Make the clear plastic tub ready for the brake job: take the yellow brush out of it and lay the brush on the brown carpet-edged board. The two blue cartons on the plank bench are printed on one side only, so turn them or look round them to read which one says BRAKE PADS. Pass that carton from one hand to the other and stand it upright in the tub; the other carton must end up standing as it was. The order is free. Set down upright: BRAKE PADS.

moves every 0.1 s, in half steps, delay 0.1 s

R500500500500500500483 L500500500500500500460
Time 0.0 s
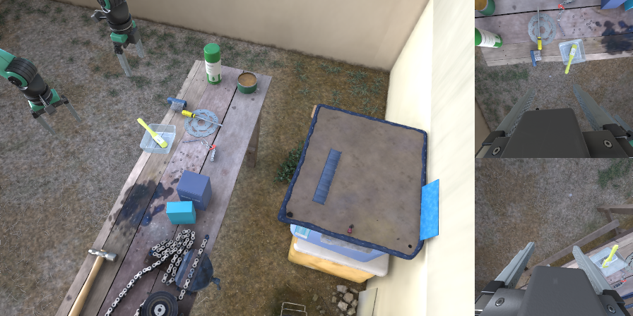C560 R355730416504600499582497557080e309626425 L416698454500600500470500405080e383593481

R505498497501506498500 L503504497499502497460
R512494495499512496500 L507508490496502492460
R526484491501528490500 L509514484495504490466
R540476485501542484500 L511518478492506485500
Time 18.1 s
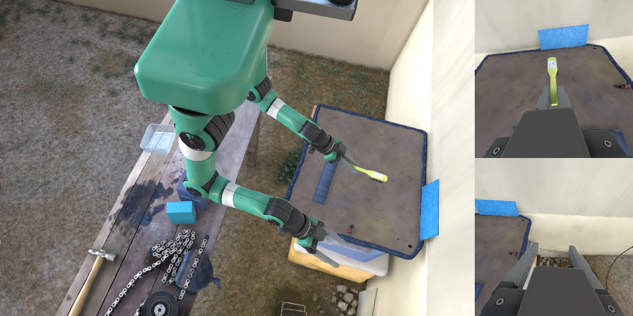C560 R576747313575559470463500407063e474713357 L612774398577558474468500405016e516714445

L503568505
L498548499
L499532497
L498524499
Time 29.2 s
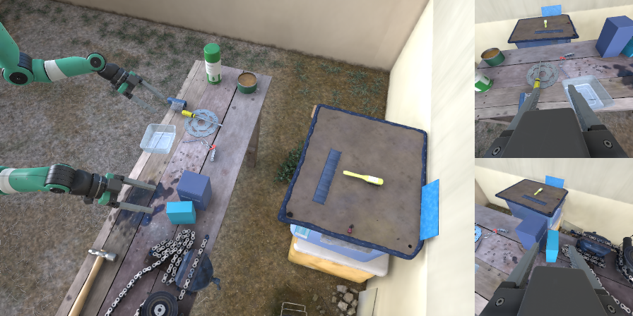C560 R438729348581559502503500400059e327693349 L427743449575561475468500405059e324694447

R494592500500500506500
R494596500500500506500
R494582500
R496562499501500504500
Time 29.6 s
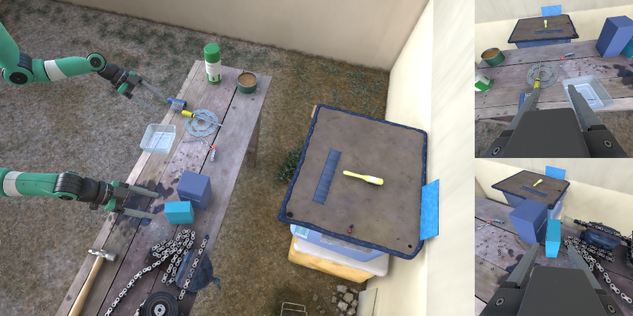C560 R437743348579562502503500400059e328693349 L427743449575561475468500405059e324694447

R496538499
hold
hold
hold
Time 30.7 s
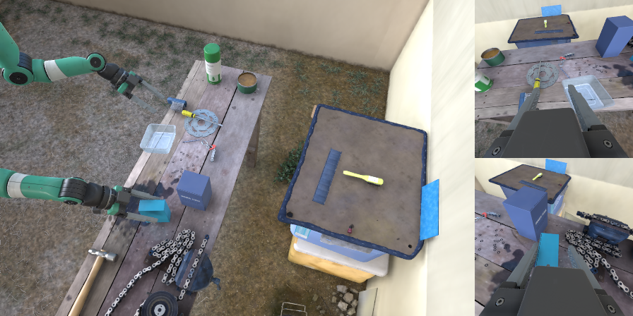C560 R437749348578563502503501400059e330694349 L427743449575561475468500405059e324694447

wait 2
R498506506
R494514513499500502500
R489530515499502504500
R485544514498502506496
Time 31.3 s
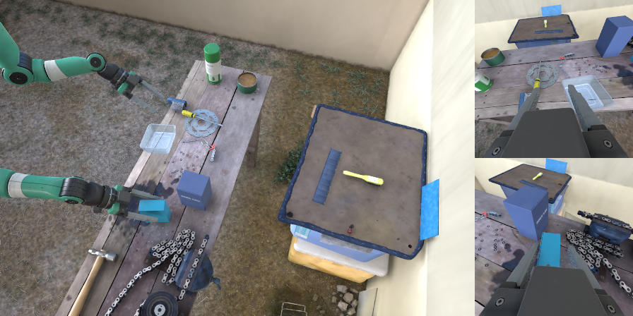C560 R437750349577563502503500400059e330694349 L427743449575561475468500405059e324694447

R485556508500502506500
R486562504500500508500
R489556501500500506500
R491546501
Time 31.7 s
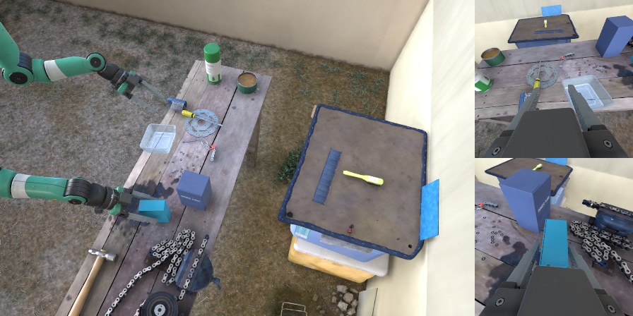C560 R434759351575566501502500400057e331694349 L427743449575561475468500405059e324694447

R494530500501500503496
hold
R498504499500500500496
hold
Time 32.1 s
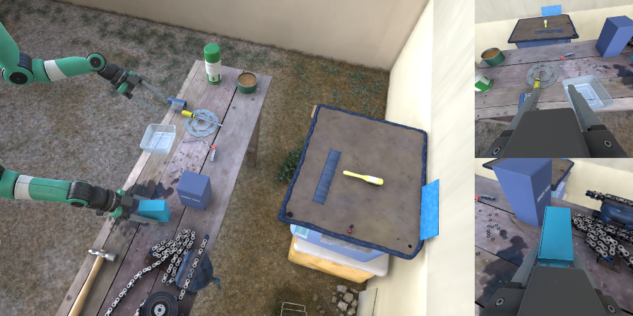C560 R433763351574567502502500400047e333694349 L427743449575561475468500405059e324694447

R498500499500500500496
R500500500
R500500500500500500496
hold
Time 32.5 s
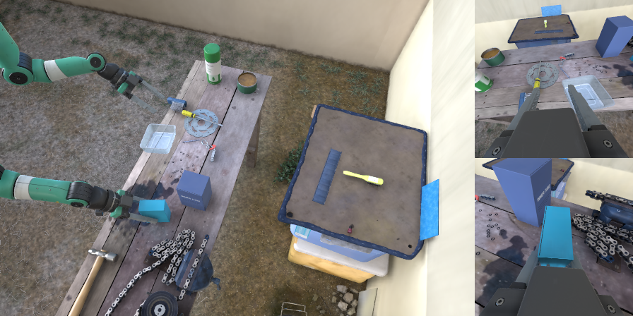C560 R433763351574567502502500400039e333694349 L427743449575561475468500405059e324694447

R500500500500500500496
hold
R500500500
R500500500500500500496
hold
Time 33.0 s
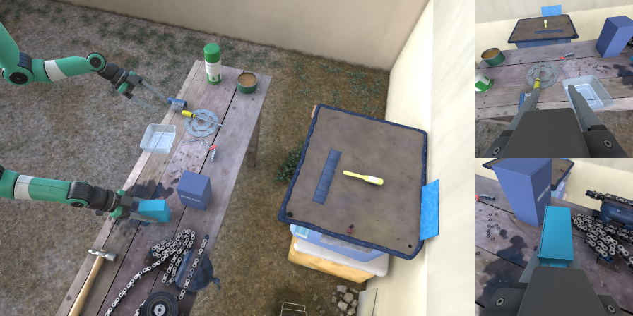C560 R433763351574567502502500400037e333694349 L427743449575561475468500405059e324694447

hold
R498484499
R497464501
R494438505499496497500
R495422509495492494500
R492428519490482491500
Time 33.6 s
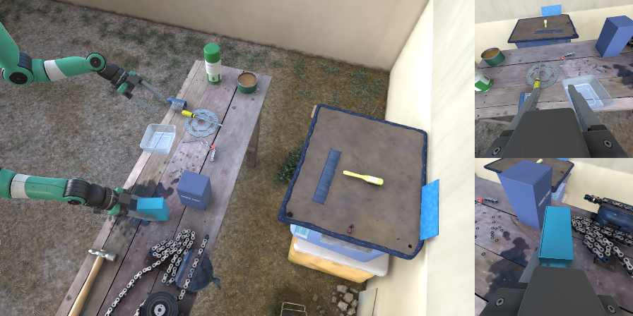C560 R433758351574567502503500400037e331694349 L427743449575561475468500405059e324694447

R493446529486474485500
R494466538481466481500 L497498495503504497500
R495480542479462479500 L495498488506508494500
R497486545477458478500 L490494478512516489500
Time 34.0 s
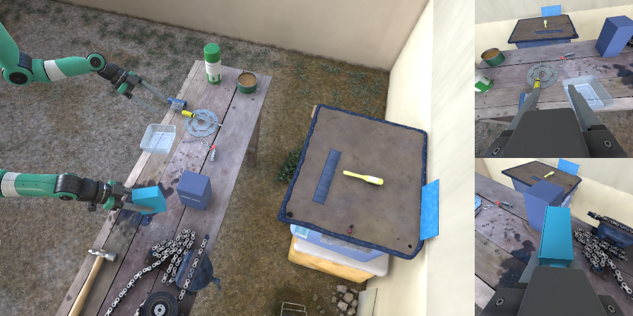C560 R431750355578562508516492402037e325693349 L427742449575561475467501406059e324694447

R494488546477458478500 L487494469517524484500
R494488546477458478500 L483490461521530479500
R494488546477458478500 L482490457524534478500
R494488546477458478500 L479490454524534476500
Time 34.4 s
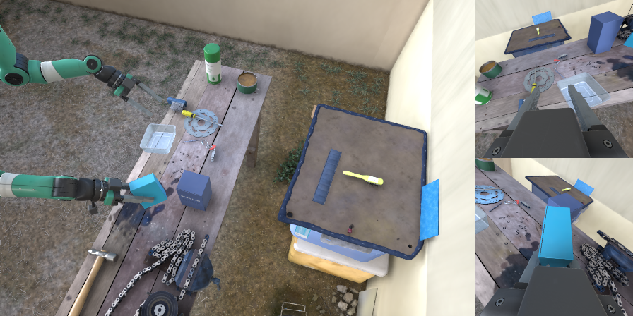C560 R430749363582554519536477410037e323693348 L425741444577557471456513411059e321694446

R493488548477458478500 L479488454524534476500
R493488548477458478500 L479488452524536476500
R491490550477458480500 L479488452524536476500
R493488548477456478500 L479490452526536477500
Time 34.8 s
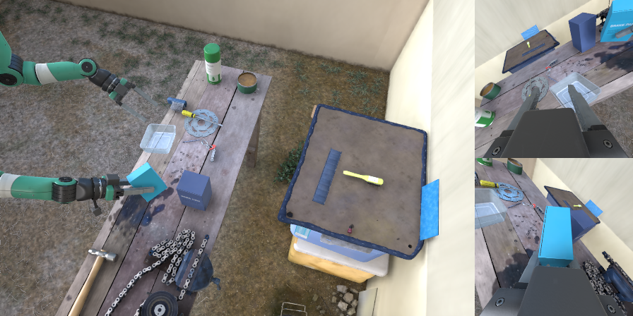C560 R429747370582548531552462424037e323692348 L422740437577552463443530423059e317693446

R493488548477456478500 L479490454526536477500
R491488548477456478500 L477490453526536477500
R491488548477458478500 L477490453524536476500
R489490549477458478500 L477490453524536476500
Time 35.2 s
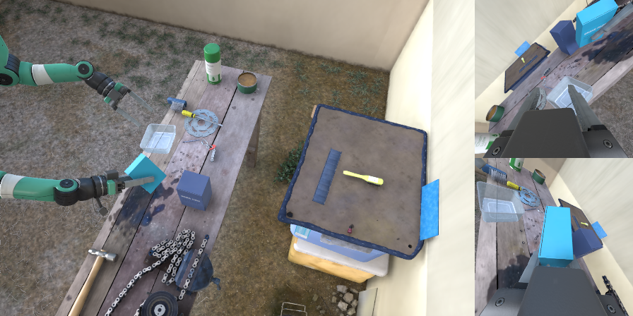C560 R428746378578544545563447443037e324693349 L419738430576548456435548441059e314693445

R489490549479458479500 L477490451524536476500
R490490547479456479500 L477490453525536474500
R490490547479456479500 L477490453524536476500
R488492546477456478500 L477492453524536476500
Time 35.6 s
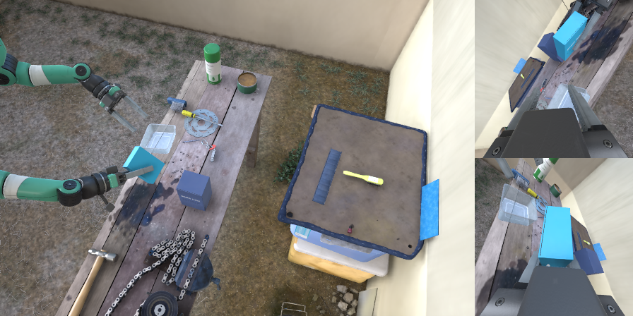C560 R426745385571542557567434465037e326693349 L415737422572545448433563461059e312693446

R488492546477458480500 L477492453524536476500
R488492545479460481500 L476492455524534476500
R489492543479462481500 L478492457524532478500
R489494534484468485500 L482492465518526483500
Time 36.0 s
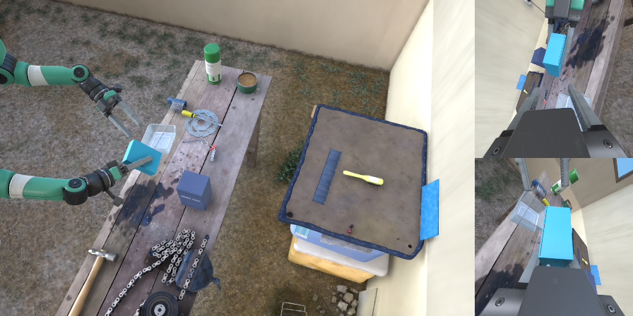C560 R424744393561542567564424489037e330694349 L411735415567544441436575483059e311692446

R492494527487476488500 L486494472514520488500
hold
R498496508497492497500
L501500498501502498500
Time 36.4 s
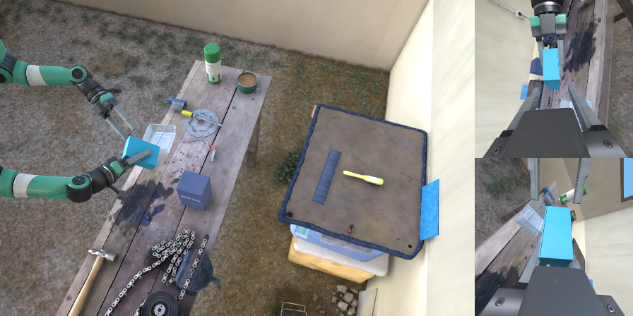C560 R423743397555543571560420503037e332694349 L409734411564544437440580496059e311692447

hold
R503498499503500499500
L500500500
hold
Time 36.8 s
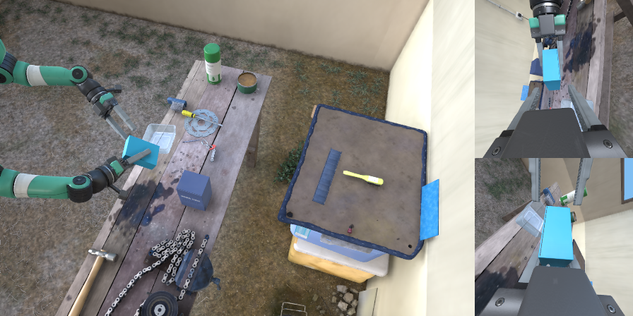C560 R422743397554543572559420504037e333694349 L409734411564544437441581496059e311692447

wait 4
L502498501
hold
hold
hold
L507502490498504499496
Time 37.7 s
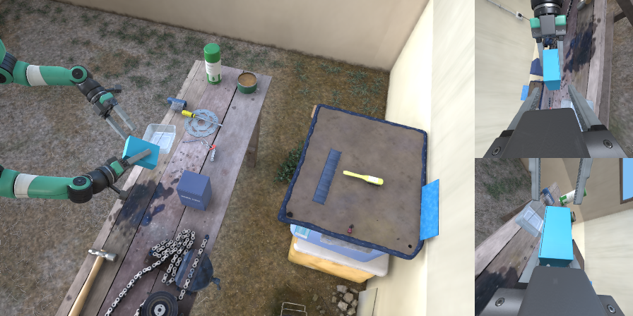C560 R423743397554543572559419503037e333694349 L409734411564544437441581496059e311692447

L511506478496506499500
L521512460492512500496
L527516448490514499500
L529518442487518500496
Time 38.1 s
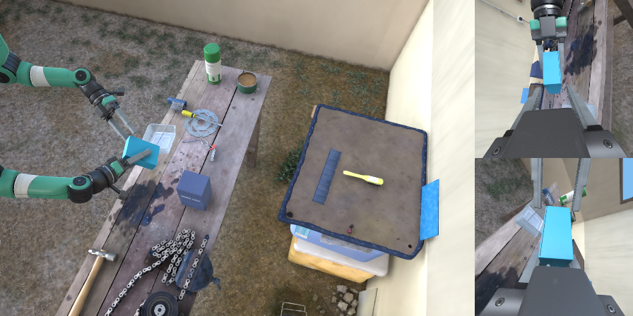C560 R423743397554543572559419503037e333694349 L411735407562542433441581496052e313693448

L529518442487518500500
L524516451489514501500
L518512462492512500500
L512506476
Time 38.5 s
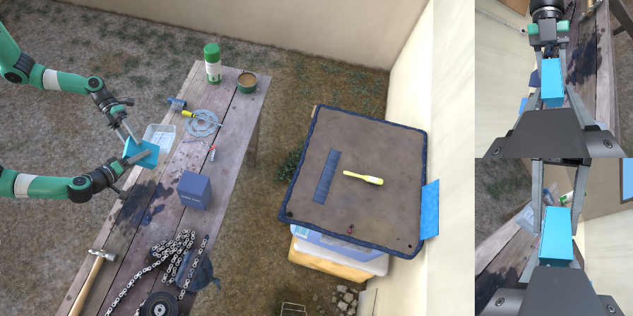C560 R423743397555543572559419503037e333694349 L415738398556537426441581496048e323694448

hold
hold
L500500500500500500496
hold
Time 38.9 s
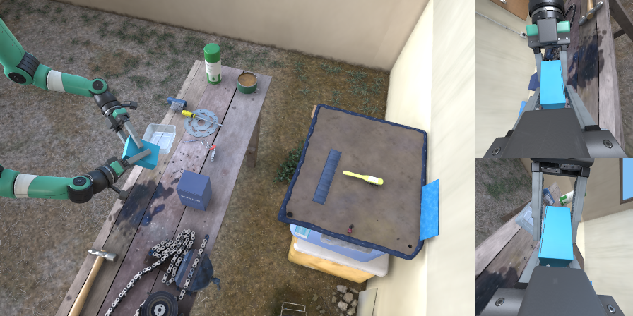C560 R423743397554543572559419503037e333694349 L416739396554536424441581497048e327694448

hold
L502500501500500500496
hold
L502500501500500500496
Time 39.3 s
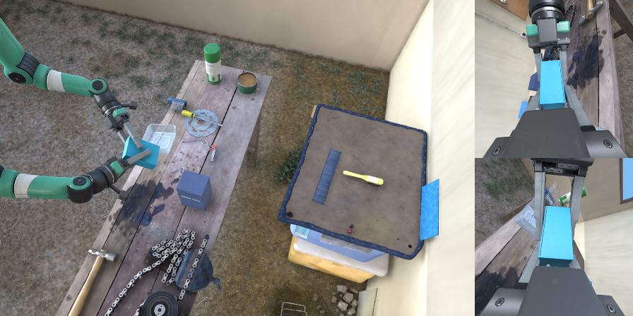C560 R423743397554543572559419503037e333694349 L416739396554536424441581496040e327694448

hold
L500502500500500500496
hold
hold
hold
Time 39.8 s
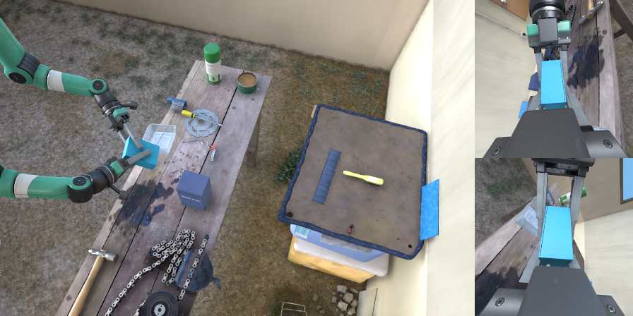C560 R423744397554543572559419503037e333694349 L416739396554536424441581496037e327694448

L500500500
hold
hold
hold
R500498500500500500526
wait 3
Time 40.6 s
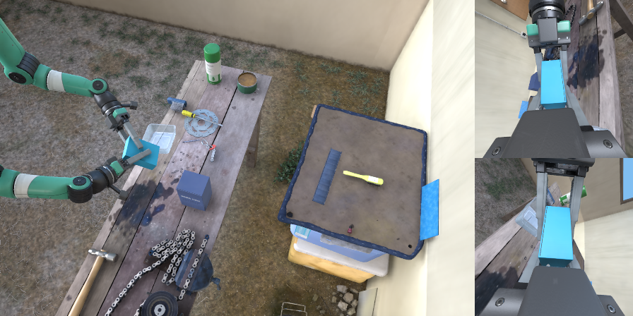C560 R423743397555543572559419503044e333694349 L416739396554536424441581497037e327694448

hold
R500502500
R498500493497502501500
R493494481496506501500
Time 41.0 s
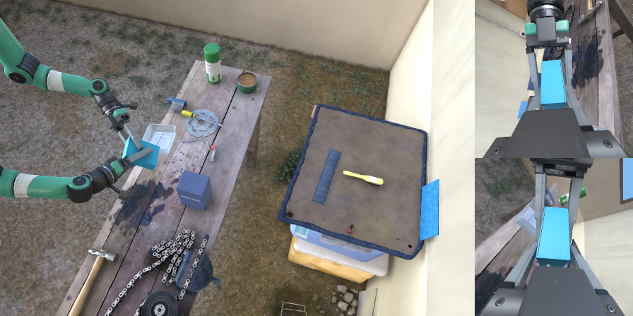C560 R422743397554543572559419503063e333694349 L416739396554537424441580497037e327694448

R484486457491512501500
R473478433487520500500
R474478421488526505500 L499496502497498501500
R488486425495530511500 L503494505497494503500
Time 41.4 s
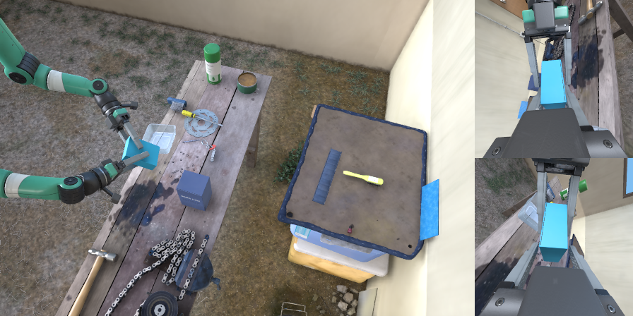C560 R420741390559546566560420503063e328693349 L416739396554536424441580497037e327694448

R508496442502532520500 L505490512493486508500
R528508458513530527500 L509484519490478514500
R538514472518530531500 L511480526484470518500
R544520480522528532500 L512482529481464521500
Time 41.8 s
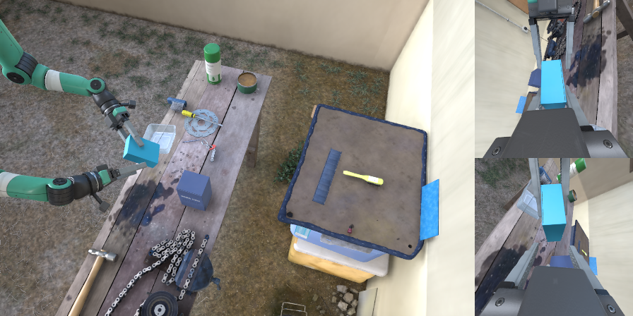C560 R421740381564552557567427492063e322692350 L417738398557537427437577490037e325694448

R547520483522528532500 L513482531480462523500
R547522485522528532500 L513484533480460525500
R545520485522526530500 L513486533480462525500
R542520486522526530500 L512490535480462525500
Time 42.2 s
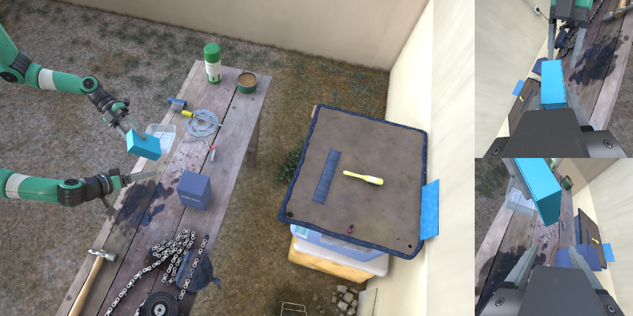C560 R428744378563557553576441473063e330694350 L419736403567538436432566469037e321694449

R538518487519522527500 L513492533480462525500
R531514489514518521500 L512494535480460525500
R519508493508512513500 L513496533480460525500
R510504495 L511498533480460523500
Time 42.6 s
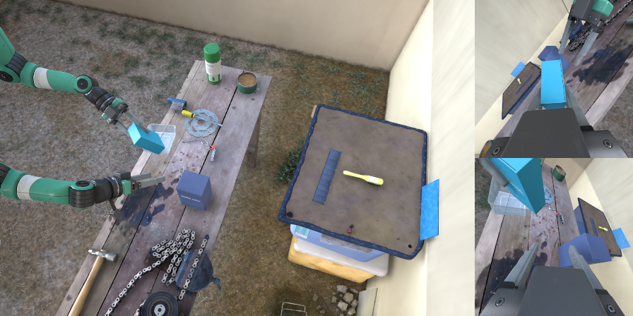C560 R434746376561560552579456458063e337694349 L421735409573542447432552448037e317693449

R504500499501504503500 L511500533480460523500
L510500535480460523500
R500500500 L510502535480462525500
L510502535480462525500
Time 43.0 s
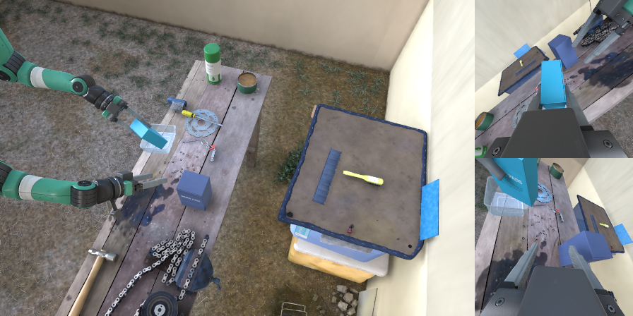C560 R435747376561561551579458456063e338694349 L422735414577548459439537430037e316693450

L511504533480462525500
L509506532480460525500
L508506534480460523500
L508506536480460523500
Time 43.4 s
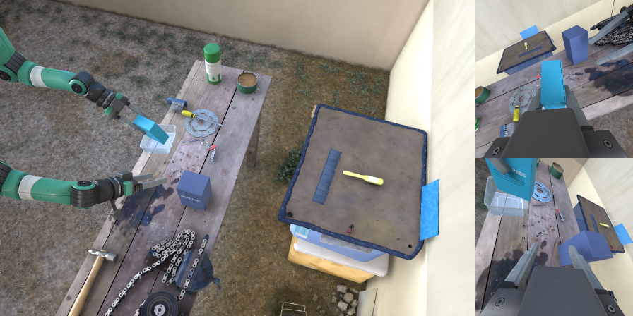C560 R434747376561561551579458456063e338694349 L424737419578555469452521415037e316693450

L508508534480460523500
L509508532482462524500
R502500501 L506508527483466522500
L504506522486474517500
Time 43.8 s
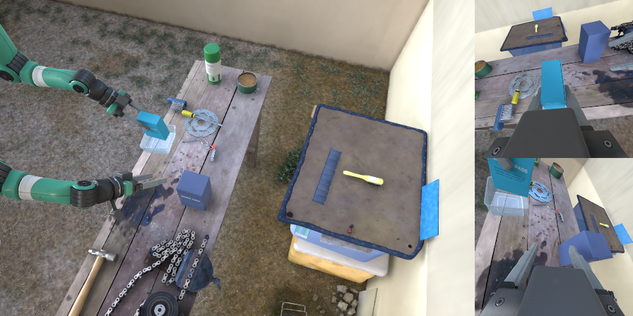C560 R434747376561561551579458456063e338694349 L425738425575563480469507405037e319694450

L502502515491482510500
L501500509
hold
hold
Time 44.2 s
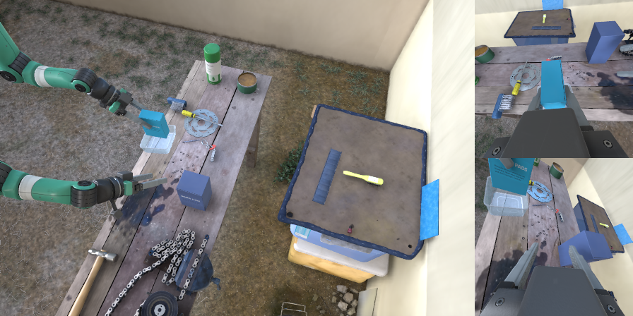C560 R435747376561561551579458456063e338694349 L425739427573567484478500402037e321694449

hold
L500512500
L500530500
L498548499
L498560499
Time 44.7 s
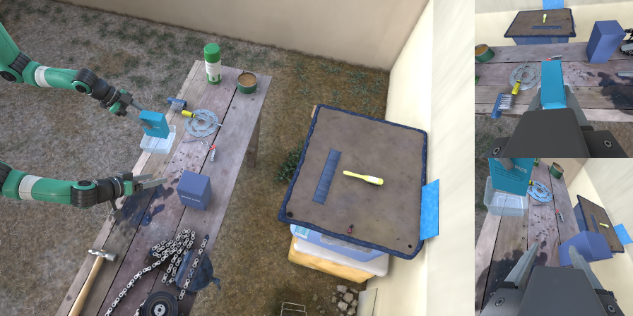C560 R435747376561561551579458456063e338694349 L425741427573567484478500402037e321694449

L498562499
L498558499500498500500
L498546499
L498534499
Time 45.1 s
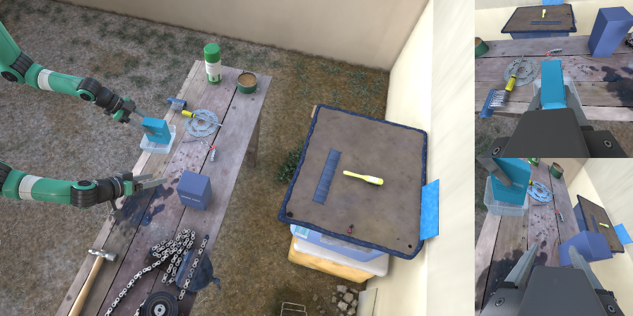C560 R435747376561561551579458456063e338694349 L425751427573566484479500402037e322694449

hold
L500508500
hold
hold
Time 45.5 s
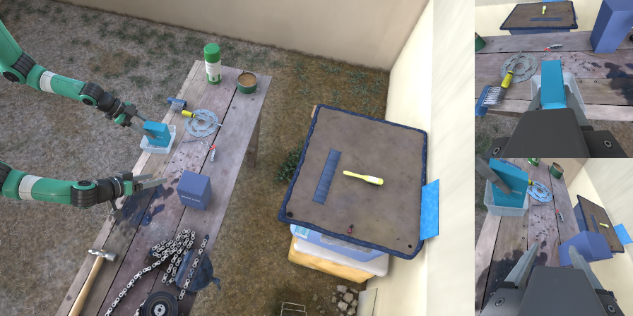C560 R435747376561561551579458456063e338694349 L425755427573567485479500402037e323694449

hold
L500498500
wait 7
L500500500500500500526
hold
hold
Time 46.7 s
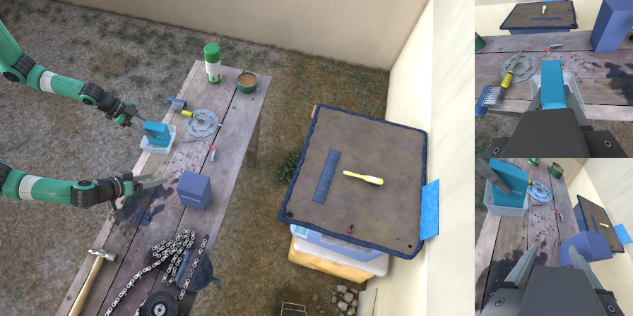C560 R435747376561561551579458456063e338694349 L425755427573567485479500402038e323694449

hold
hold
hold
L497498501
L486488504501500498500
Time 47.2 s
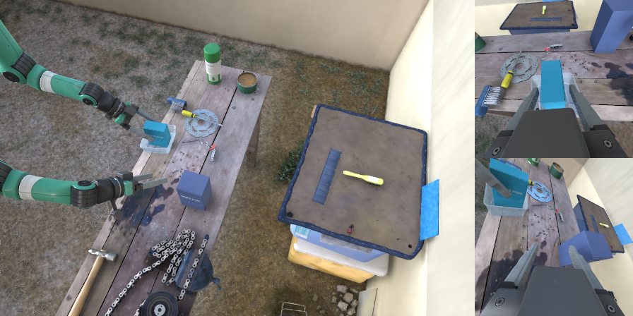C560 R435747376561561551579458456063e338694349 L425755427573567485479500402063e323694449

L473474506499500497500
L453454510499500496500
L440434513
L433414515
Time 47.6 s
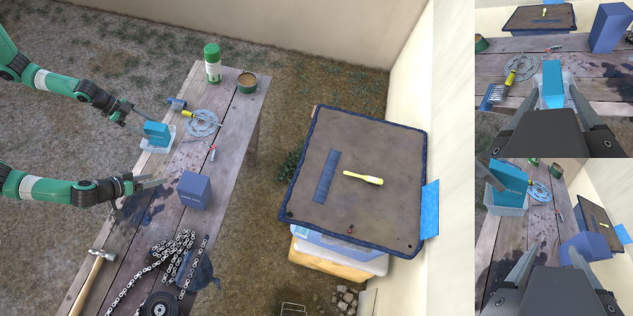C560 R435747376561561551579458456063e338694349 L421750428574566484479500402063e319694450

L435404515500500500500
L446412511501500503500
L462430509501500504500
L478458504
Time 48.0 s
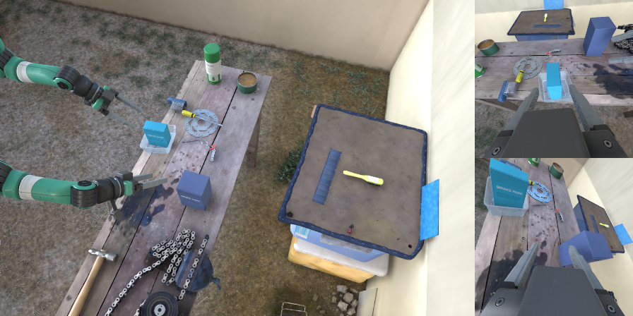C560 R435747376561561551579458456063e338694349 L411737430574566485479500402063e307691453

hold
hold
L500498500
hold
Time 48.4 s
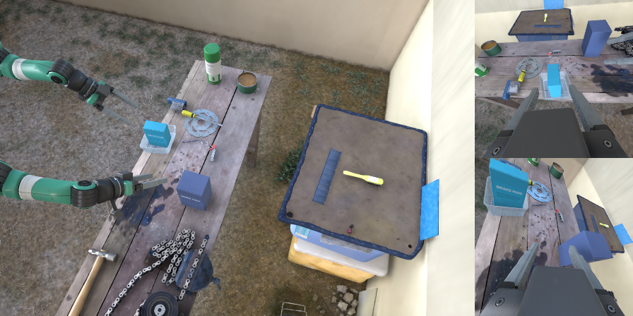C560 R435747376561561551579458456063e338694349 L409733430573567485479500402063e304690453

hold
hold
hold
hold
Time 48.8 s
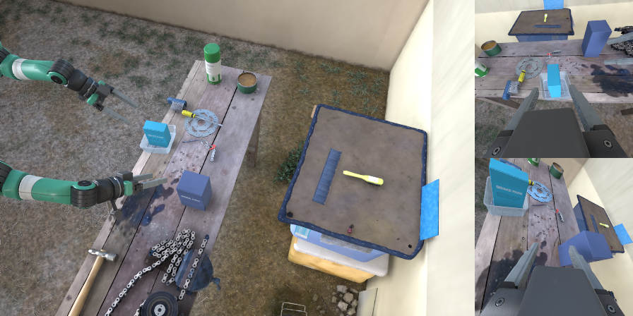C560 R435747376561561551579458456063e338694349 L409733430573567485479500402063e305690453

hold
hold
hold
hold
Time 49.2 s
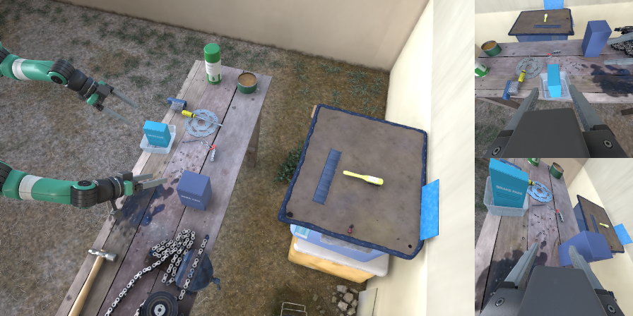C560 R435747376561561551579458456063e338694349 L409733430573567485479500402063e305690453

done
